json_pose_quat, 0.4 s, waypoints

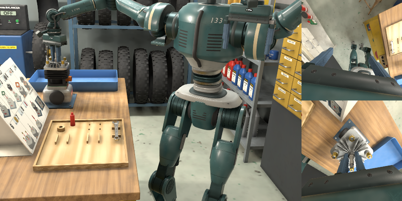R 184 -720 229, 0 0 -100, 9 -100 0, 20. L 345 233 440, 0 0 -100, 0 -100 0, 110. Base. Camera 1278 451 617, -81 -46 -36, -51 86 3
{"right": {"position": [0.184, -0.720, 0.229], "rotation": [0.001, -0.999, -0.047, 0.002], "gripper": 0.020}, "left": {"position": [0.345, 0.233, 0.440], "rotation": [0.000, 1.000, 0.000, 0.000], "gripper": 0.110}, "base": [0.000, 0.000, 0.000]}

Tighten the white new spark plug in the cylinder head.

{"right": {"rotation": [0.001, -0.999, -0.037, 0.002], "gripper": 0.032}}
